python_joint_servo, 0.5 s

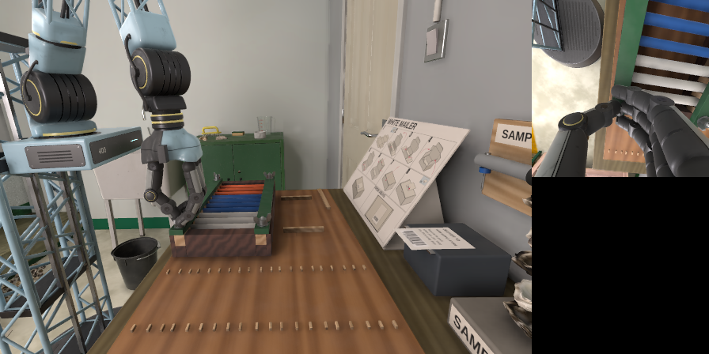R joints 32 25 -5 134 6 21 -43, 428 -268 102, 1 0 -100, 100 1 1, 0, tips 0 -11 174, 30 -6 172, 0 10 178, -30 5 176. Torso joints 566. Camera 595 -820 322, 3 96 -27, 100 -4 -5
arm.servo_j([0.554, 0.428, -0.088, 2.342, 0.110, 0.372, -0.747])
arm.gripper.move(0.000)
arm.move_thumb(0.000, -0.011, 0.174)
arm.move_index(0.030, -0.006, 0.172)
arm.move_middle(0.000, 0.010, 0.178)
arm.move_ring(-0.030, 0.005, 0.176)
torso.move(0.566)

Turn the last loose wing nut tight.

arm.servo_j([0.321, 0.466, -0.352, 2.306, 0.393, 0.426, -0.102])
arm.move_thumb(0.000, 0.010, 0.162)
arm.move_index(0.030, -0.006, 0.171)
arm.move_middle(0.000, -0.012, 0.168)
arm.move_ring(-0.030, -0.003, 0.173)
